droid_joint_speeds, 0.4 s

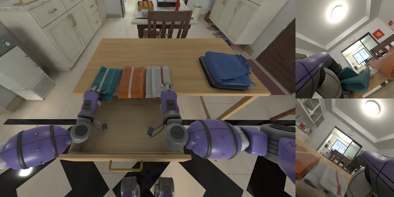R joints 72 41 -91 127 -41 -88 92, 481 -76 805, 69 -1 -73, 73 0 69, 96, tips 15 -12 123, 21 106 124, 4 106 126, -13 107 122. L joints 56 63 -74 112 -64 -61 123, 526 250 775, 80 0 -59, -59 0 -80, 18, tips 16 -30 125, 21 -62 126, 4 -63 125, -13 -62 122. Torso joints 345. Base. Head 0 54. Camera 182 0 1214, 58 0 -81, 0 -100 0

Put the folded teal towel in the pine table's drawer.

[-0.09, -0.04, -0.09, -0.18, -0.32, 0.02, 0.17, 0.00, 0.000, 0.000, 0.000, 0.000, 0.000, 0.000, 0.000, 0.000, 0.000, 0.000, 0.000, 0.000, -0.01, 0.00, 0.00, 0.00, -0.01, 0.00, 0.01, 1.00, 0.000, -0.016, 0.000, 0.000, 0.018, 0.001, 0.000, 0.018, 0.001, 0.000, 0.015, 0.000, 0.000, 0.000, 0.000, 0.000, 0.00, 0.00]
